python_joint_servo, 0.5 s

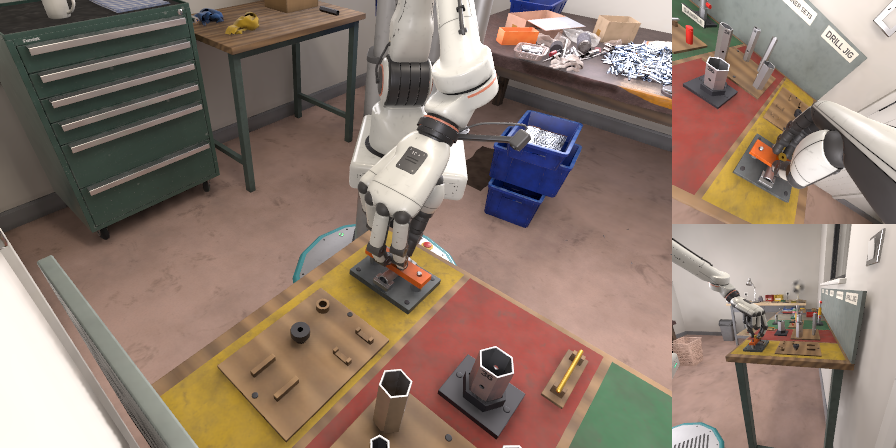R joints -13 -1 126 -59 43 70, 569 31 66, 2 -1 -100, 83 -55 2, 11, tips 21 49 176, 34 78 177, 9 83 178, -14 61 80, -31 59 72. Torso joints 430. Base. Camera 1096 -1 556, -76 -12 -64, -17 99 2
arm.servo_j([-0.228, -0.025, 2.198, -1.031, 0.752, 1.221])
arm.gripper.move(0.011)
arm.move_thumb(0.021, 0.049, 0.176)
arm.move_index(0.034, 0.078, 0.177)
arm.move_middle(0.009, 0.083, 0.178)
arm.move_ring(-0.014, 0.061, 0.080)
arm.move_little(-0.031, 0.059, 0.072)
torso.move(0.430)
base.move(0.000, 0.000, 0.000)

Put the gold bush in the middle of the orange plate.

arm.servo_j([-0.227, -0.031, 2.196, -1.025, 0.758, 1.210])
arm.gripper.move(0.019)
arm.move_thumb(0.021, 0.044, 0.177)
arm.move_index(0.034, 0.083, 0.177)
arm.move_middle(0.009, 0.087, 0.178)
arm.move_ring(-0.015, 0.060, 0.080)
arm.move_little(-0.030, 0.059, 0.073)
